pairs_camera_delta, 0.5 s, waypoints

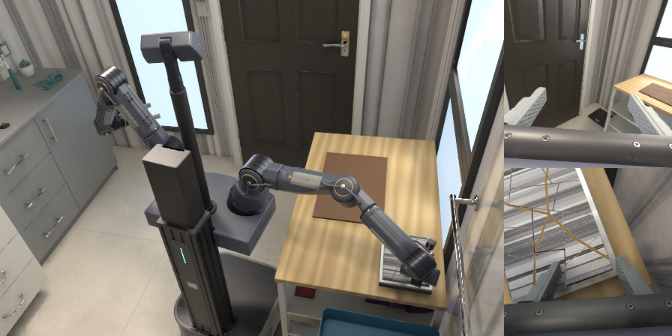R 558 363 1423, 33 38 86, 85 26 -45, 72. L -447 -257 1921, 86 -34 39, 51 49 -71, 110. Base. Camera 2060, -10 -76 -64

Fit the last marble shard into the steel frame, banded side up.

R: position x=-54 y=-68 z=-17 rotation rx=+0.0 ry=+0.0 rz=-0.1 grip=+38 | L: position x=+0 y=+0 z=+0 | base forward=+0 left=+0 turn_left=+0.0
